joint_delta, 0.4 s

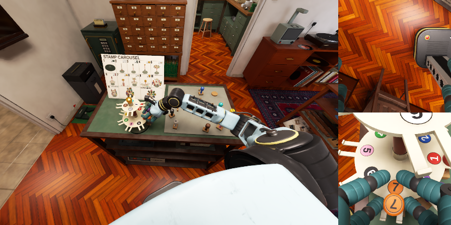R joints 26 42 -39 112 59 -58 76, 501 -77 122, 39 59 -70, 84 -55 1, 5, tips 19 -12 129, 19 9 127, -19 17 131, -19 -19 131. L joints 37 130 -21 113 -53 97 -85, 292 450 398, 0 0 -100, 0 -100 0, 112, tips 19 66 131, 19 -66 131, -19 -66 131, -19 66 131. Torso joints 749. Base. Head -26 52. Camera 120 -32 622, 55 -27 -79, -44 -90 0

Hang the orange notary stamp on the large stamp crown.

R501506489500495510508533t500484502i500519503m500512500r500490500 B500500500
